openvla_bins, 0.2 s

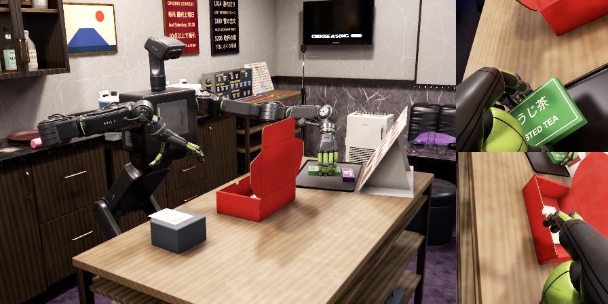R -174 47 1605, 2 97 24, 94 -10 33, 96, tips 15 -36 106, 21 129 107, 4 130 108, -12 131 104, -31 125 83. L 366 68 1828, 3 97 25, 22 -25 94, 64, tips 16 -9 124, 21 -89 126, 4 -88 125, -13 -88 121, -27 -87 109. Base. Camera 592, -3 -97 -25

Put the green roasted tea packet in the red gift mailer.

128 128 128 128 128 128 255 128 128 128 128 128 128 128 128 128 128 128 128 128 128 128 118 102 120 128 120 126 130 128 128 128 128 128 128 128 128 128 128 128 128 128 128 128 128 128 128
